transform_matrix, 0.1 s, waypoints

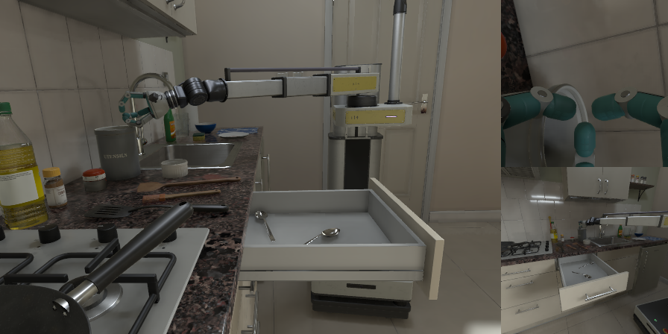R 794 -844 1125, 43 -86 -25, -57 -48 67, 16, tips 0 -16 132, 14 8 132, -14 8 132. Camera 1710 -254 1198, -95 -19 -25, -18 98 -4
matrix: 0.701 -0.566 0.434 0.794 0.148 -0.480 -0.865 -0.844 0.697 0.670 -0.253 1.125; gripper: 0.016; thumb: 0.000 -0.016 0.132; index: 0.014 0.008 0.132; middle: -0.014 0.008 0.132

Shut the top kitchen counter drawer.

matrix: 0.697 -0.553 0.456 0.811 0.157 -0.503 -0.850 -0.814 0.700 0.664 -0.264 1.126; thumb: 0.000 -0.017 0.132; index: 0.013 0.007 0.132
